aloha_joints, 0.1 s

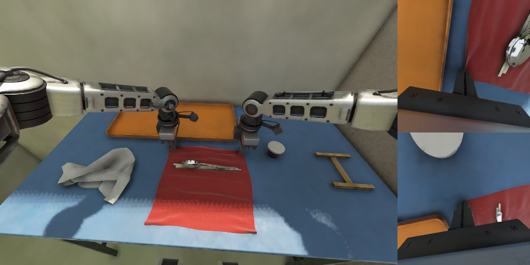R joints 86 30 -108 84 90 -70 -34, 482 -145 13, -2 0 -100, -100 2 2, 2. L joints 87 24 -110 79 -87 69 -36, 493 119 13, -2 0 -100, -100 1 2, 2. Torso joints 392. Base. Camera 120 3 468, 71 3 -71, 4 -100 0
[1.525, 0.423, -1.928, 1.381, -1.519, 1.206, -0.632, 0.02, 1.504, 0.523, -1.890, 1.472, 1.564, -1.228, -0.599, 0.02, 0.392, 0.000, 0.000, 0.000]

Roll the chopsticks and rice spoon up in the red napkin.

[1.532, 0.431, -1.927, 1.401, -1.520, 1.209, -0.620, 0.00, 1.512, 0.531, -1.887, 1.487, 1.566, -1.234, -0.594, 0.00, 0.392, 0.000, 0.000, 0.000]
